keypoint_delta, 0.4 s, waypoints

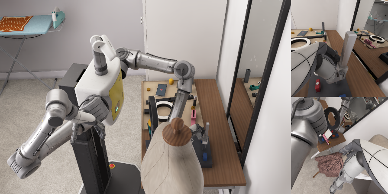R -281 945 844, -8 97 -21, 88 17 45, 104, tips 9 -10 133, 25 112 135, 7 113 135, -11 113 131. L 301 1360 1193, 65 76 -3, -3 -1 -100, 22, tips 15 -30 134, 26 -69 136, 7 -69 135, -11 -47 60. Base. Camera 1515, -2 65 76, 100 4 0

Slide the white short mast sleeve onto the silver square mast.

R500500500t500500500i500500500m500500500r500500500 L500552501500501514499501484t500481495i498511497m499509497r500500500 B500500500
